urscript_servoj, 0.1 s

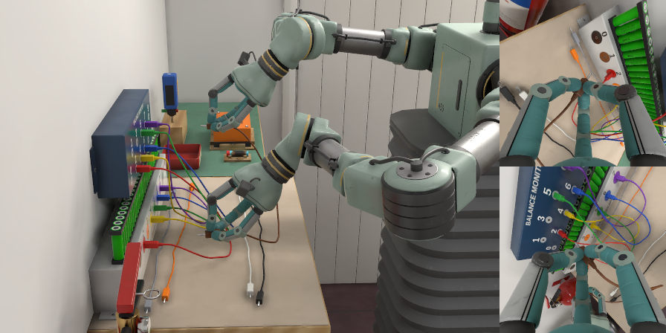R joints 97 5 -83 96 97 -127 -42, 592 41 278, 70 -9 -71, -70 10 -70, 5, tips 0 -7 144, 11 5 145, -12 5 145. L joints 75 48 -83 119 66 -95 -75, 590 222 129, 69 3 -72, 72 4 69, 6, tips 0 9 143, 12 -4 145, -11 -5 145. Torso joints 421. Base. Camera 549 1194 635, -2 -93 -37, -100 2 0
servoj([1.6909, 0.0791, -1.4551, 1.6772, 1.6986, -2.2111, -0.7391]) # right
rq_move(246) # right
set_thumb([0.000, -0.007, 0.144]) # right
set_index([0.011, 0.005, 0.145]) # right
set_middle([-0.012, 0.005, 0.145]) # right
servoj([1.3095, 0.8305, -1.4403, 2.0705, 1.1463, -1.6530, -1.3085]) # left
rq_move(244) # left
set_thumb([0.000, 0.009, 0.143]) # left
set_index([0.012, -0.004, 0.145]) # left
set_middle([-0.011, -0.005, 0.145]) # left
set_torso([0.421])
set_base([0.000, 0.000, 0.0000])

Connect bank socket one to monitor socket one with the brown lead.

servoj([1.6399, -0.0137, -1.3218, 1.4832, 1.5216, -2.0557, -1.1330]) # right
rq_move(255) # right
set_index([-0.004, 0.002, 0.137]) # right
set_middle([0.003, 0.003, 0.137]) # right
servoj([1.2985, 0.8179, -1.4220, 1.9497, 1.1141, -1.4297, -1.5954]) # left
rq_move(255) # left
set_thumb([0.000, 0.009, 0.144]) # left
set_index([-0.003, -0.003, 0.138]) # left
set_middle([0.002, -0.002, 0.139]) # left
set_base([0.000, 0.000, 0.0001])
